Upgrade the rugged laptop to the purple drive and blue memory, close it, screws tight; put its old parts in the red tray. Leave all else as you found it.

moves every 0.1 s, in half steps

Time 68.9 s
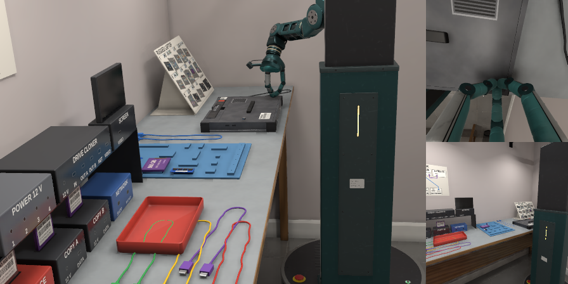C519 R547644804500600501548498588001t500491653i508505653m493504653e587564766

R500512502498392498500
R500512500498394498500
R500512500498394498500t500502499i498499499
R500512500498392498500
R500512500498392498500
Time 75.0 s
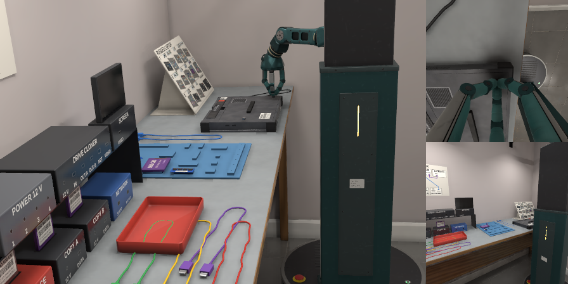C519 R547642804500600500574500433001t500491653i508505653m492505653e600574742

hold
R500512500
R500520498500494500500
R500514498500466498500
R502514498498436498500
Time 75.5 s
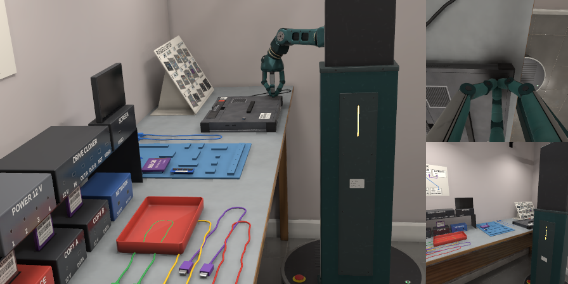C519 R547644804501600501581500441001t500492653i508505652m492504652e600574742

R502514500496416497500i499499500m501500501
R502512500498404500500
R502512500498396500500
R502514500498392500500
R502514500496392499500i498499500
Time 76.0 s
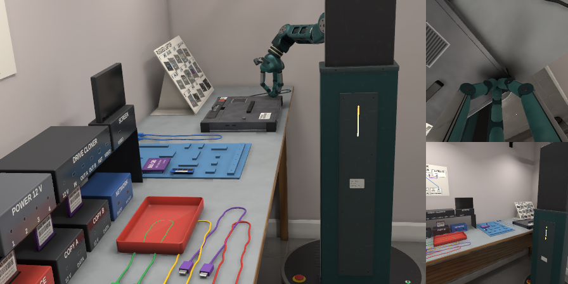C519 R547643804501600502596499526001t500492653i508505653m492504652e596571753

R502512500496392497500
R500512500498392498500t500500499
R500512500498392498500
R502510500496392499500
R502510500496392497500
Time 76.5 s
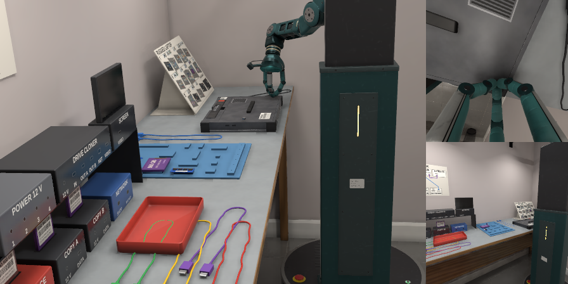C519 R547643804500600502529498596001t500491652i508504653m493504652e585562769

R500510500496392497500t500501500i498499499
R500510500498394498500
R500510500498394498500t500502500
R500510498498392498500
R500510498498392498500
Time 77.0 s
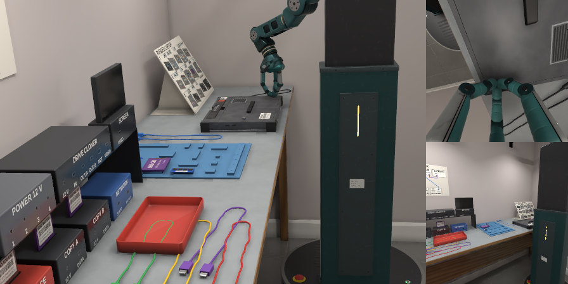C519 R547643804500600501435499576001t500491653i508504653m493504652e572553774

R502510498498392498500
R502510500498392498500
R500510498498392498500t500502499
R500510498500394500500
R502512498500394500500
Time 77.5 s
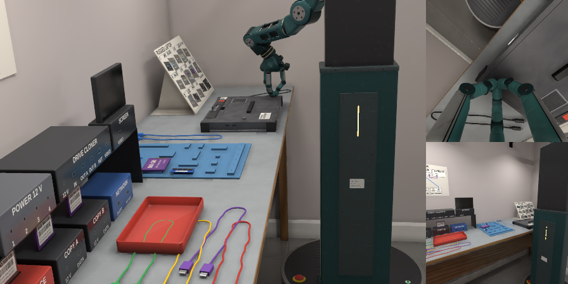C519 R547643804500600500400500495001t500491653i508504653m493504652e575562761

R502512500500392498500i497498499
R500510500500392498500t500503499
R502512498500392498500m500500501
R502512500500392500500
R502512500498392500500
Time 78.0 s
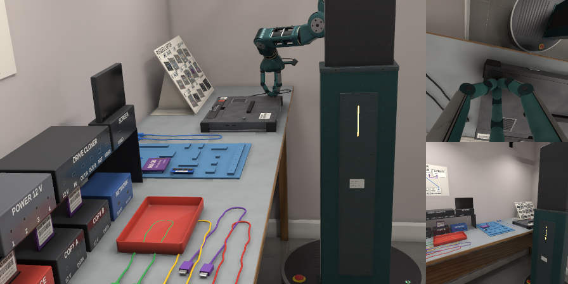C519 R547643804501600500451501413001t500491653i508505653m493504653e589571748

R502512498498394500500
R502512498500398500500
R502512498500408500500
R502512498500418500500
R502512500500446500500
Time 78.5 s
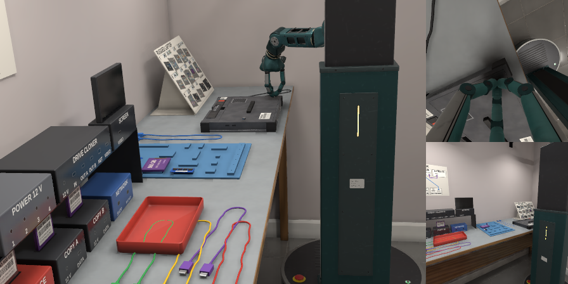C519 R547643804501600500547500412001t500491653i508505653m493504653e599574742

R502512500500478500500i496498498
hold
hold
R502502500
R502494500498506500500t500503498i496497498
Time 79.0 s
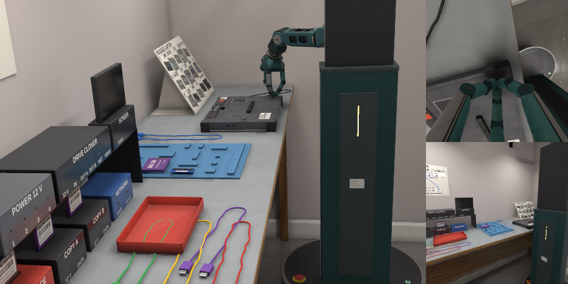C519 R547643804501600501555500417001t500492653i507504653m493504653e599574741

R500496500498536500500t500501499i497498499
R500498498500566500500i499500500m501500499
R500498498502586500500t500500501
R498498500502598500500t500501500i500500499
R498498502502604500500t500501500
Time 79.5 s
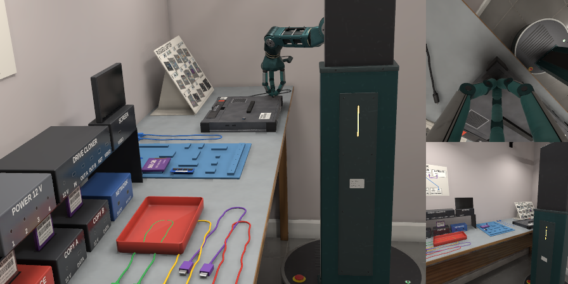C519 R547642804500600500496500400001t500491653i507504653m492505653e595573743

R497500504500606500500
R498500502500606500500i499500500
R498500500500606498500
R500500500500608498500
R500500500500608500500
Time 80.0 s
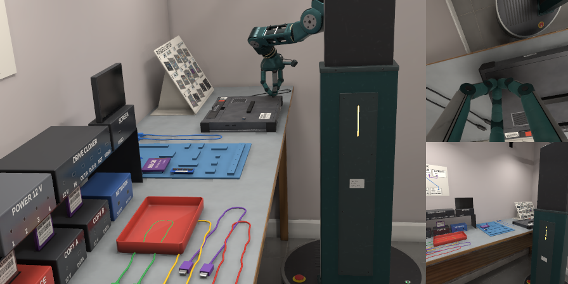C519 R547642804501600501413501450002t500491653i508505653m492505653e580566755

R500498500500606502500
R498498500498604502500
R500500502498606500500
R500500502498606500500
R500498500500606502500
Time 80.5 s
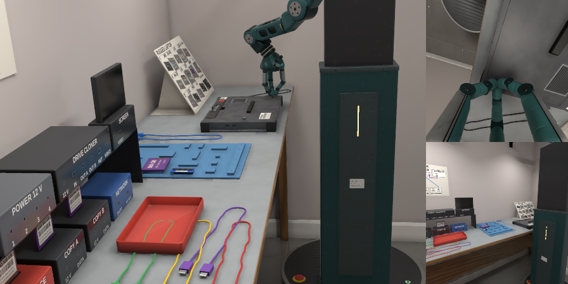C519 R547642804501600501412501547002t500491653i508505653m492505653e572556769

R502498500500606502500
R502500500500606502500
R500500500500606500500
R500500500500604500500
R502500502502604502500
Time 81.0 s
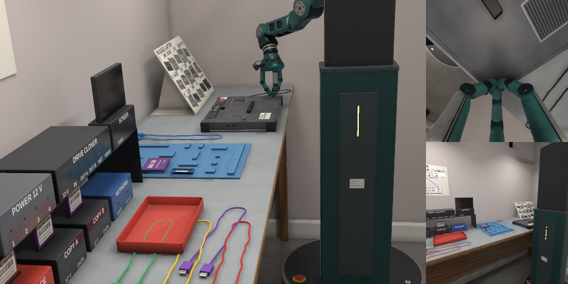C519 R547642804502600501483500598002t500491653i508505653m492505653e579558772

R502502500502606502500
R502502498502606502500
R502500498502606502500
R502500500502606502500
R500500500502606500500
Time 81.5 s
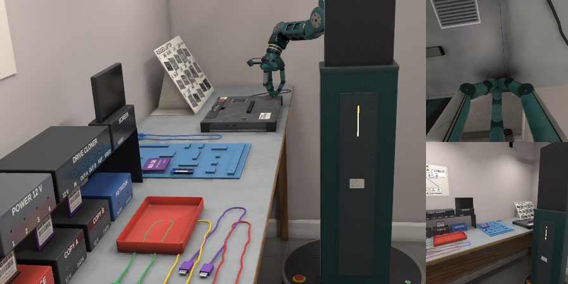C519 R547642804501600500580499559002t500491653i508505653m492505653e592568759

R500502500502604500500
R500502498502604500500
R502500498502606500500
R502500500504602501500
R500500500504592501500
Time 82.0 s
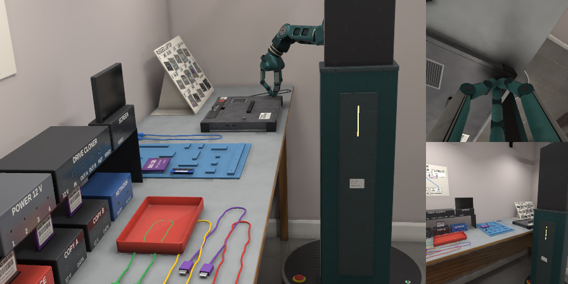C519 R547642804501600499594499465002t500491653i508505653m492505653e599573745

R498500500502580500500
R498500500502548500500
R498502500502516500500
R500502500
hold
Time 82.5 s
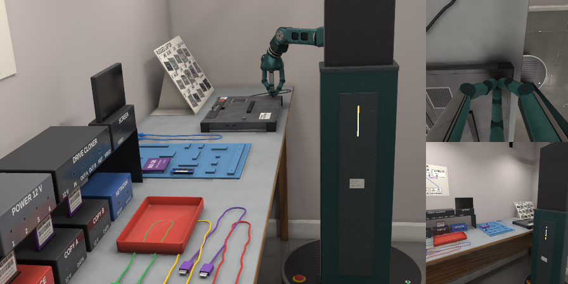C519 R547642804501600500574500433002t500491653i508505653m492505653e600574741

hold
R500506500
R500514500500494500500
R502510498498464500500
R502508498498434498500
R502508500498414498500
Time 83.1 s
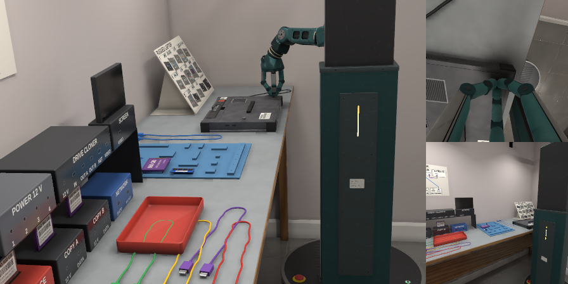C519 R547643804501600501589499454001t500491653i508504653m492505653e600573743

R502508500498400500500
R502508500498394500500m501499499
R502508500498392500500t500501499
R500508500496392499500m502499499
R500508500496392499500
